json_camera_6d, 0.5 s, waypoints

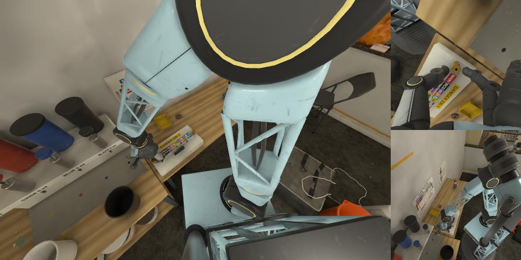R -224 149 680, -1 55 83, -95 -25 16, 29, tips 0 -28 176, 30 121 160, 0 25 178, -30 123 158. Camera 756, 0 -55 -83
{"arm": {"position": [-0.224, 0.149, 0.680], "rotation": [-0.298, 0.795, -0.528, -0.954, -0.253, 0.159], "gripper": 0.029, "thumb": [0.000, -0.028, 0.176], "index": [0.030, 0.121, 0.160], "middle": [0.000, 0.025, 0.178], "ring": [-0.030, 0.123, 0.158]}}

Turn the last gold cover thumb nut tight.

{"arm": {"position": [-0.223, 0.154, 0.688], "rotation": [-0.298, 0.797, -0.526, -0.954, -0.272, 0.129], "gripper": 0.020, "thumb": [0.000, -0.021, 0.176], "index": [0.030, 0.125, 0.157], "middle": [0.000, 0.024, 0.178], "ring": [-0.030, 0.125, 0.157]}}
